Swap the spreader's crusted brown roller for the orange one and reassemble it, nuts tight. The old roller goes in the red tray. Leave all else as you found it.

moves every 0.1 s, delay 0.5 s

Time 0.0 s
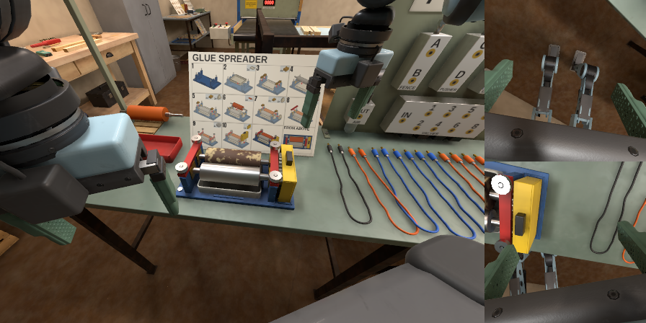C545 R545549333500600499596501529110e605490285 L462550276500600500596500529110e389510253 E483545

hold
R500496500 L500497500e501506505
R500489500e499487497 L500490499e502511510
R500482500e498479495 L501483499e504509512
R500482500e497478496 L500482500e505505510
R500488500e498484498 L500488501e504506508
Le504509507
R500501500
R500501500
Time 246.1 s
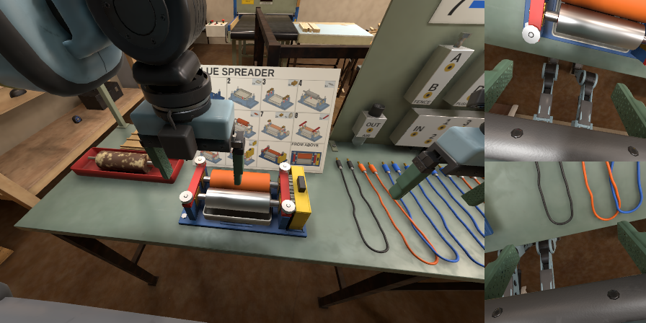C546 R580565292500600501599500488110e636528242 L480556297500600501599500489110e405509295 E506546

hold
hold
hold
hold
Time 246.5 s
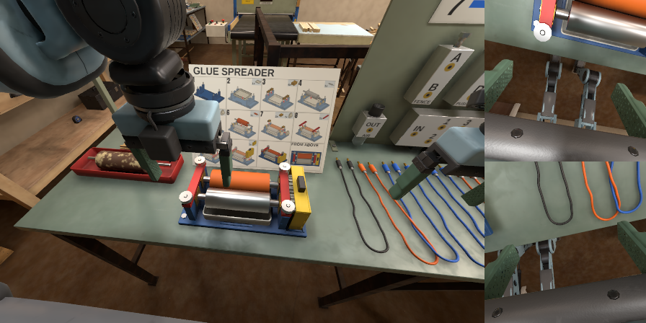C546 R580565292500600500599500488110e636528242 L477556296500600500599500489110e400510293 E506546

hold
hold
hold
hold
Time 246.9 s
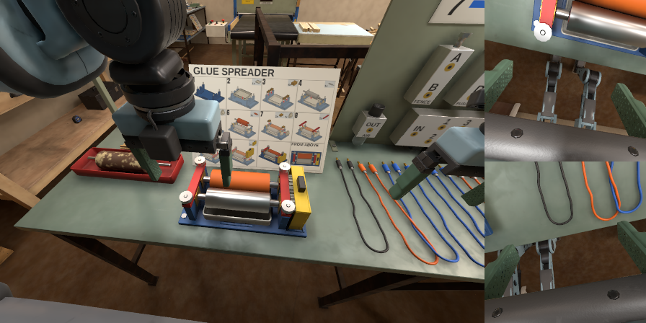C546 R580565292500600500599500488110e636528242 L477556296500600500599500489110e400510293 E506546

hold
hold
hold
hold
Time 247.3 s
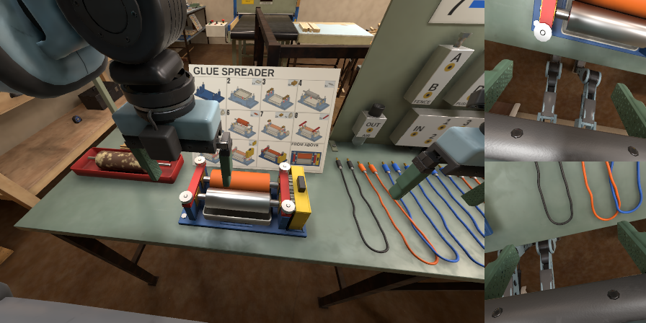C546 R580565292500600500599500488110e636528242 L477556296500600500599500489110e400510293 E506546

done
